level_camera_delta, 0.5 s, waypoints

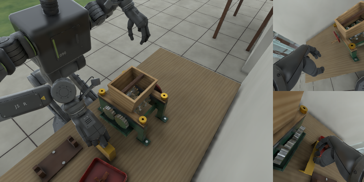R -121 580 273, -1 100 0, 74 1 -67, 32, tips 15 23 125, 24 70 125, 6 70 125, -10 40 66, -22 39 60. L 16 437 702, 0 100 0, -88 0 48, 38, tips 15 -20 124, 24 -74 126, 6 -74 125, -10 -40 66, -22 -39 60. Base. Camera 1455, 2 76 65, 100 -3 0

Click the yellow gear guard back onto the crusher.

R500500500500500500482t500510500i500492500m500490500r500500500l500500500 L500500500500500500499t500500500i500500500m500500500r500500500l500500500 B500500500
